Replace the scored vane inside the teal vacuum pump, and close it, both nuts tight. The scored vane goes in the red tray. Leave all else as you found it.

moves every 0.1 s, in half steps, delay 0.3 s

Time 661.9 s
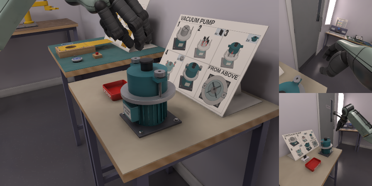C526 R495529373547588506553477418036t520529649i531584650m508584650r487548579e382538374

R493510548500494494500
R497506526
hold
R500500500
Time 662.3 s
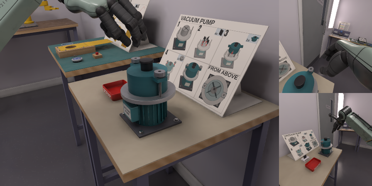C526 R493531388552585508556473421036t520529649i531584650m508584650r487548579e377539376

R500500500
hold
R509502502500502506500
R521504502500504515500
R537514506501510527500
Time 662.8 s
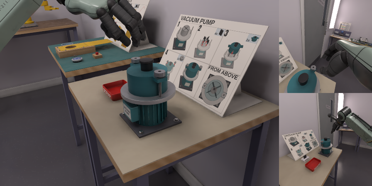C526 R493532389552585508556473422036t520529649i531584650m508584650r487548579e377539376

R548528509501514539500
R553532510498514544500
R548534507497514540500
R542534507498514536500
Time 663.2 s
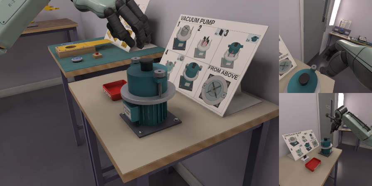C526 R498534390539592506555482418036t520529649i531584650m508584650r487548579e392533382

R535532506497512532500
R528528504497508524500
R522524504498506515500
hold
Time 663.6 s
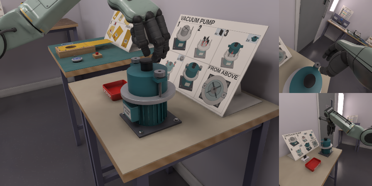C526 R507543391510600502549497413036t520529649i531584650m508584650r487548579e412522388

R502500499
R498500499
hold
hold
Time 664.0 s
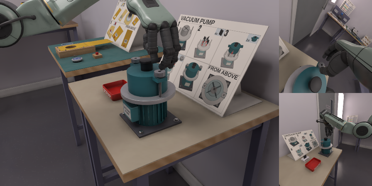C526 R511547392500600500546500411036t520529649i531584650m508584650r487548579e417518389

hold
R499510502500498500500
R497520503
R497526503
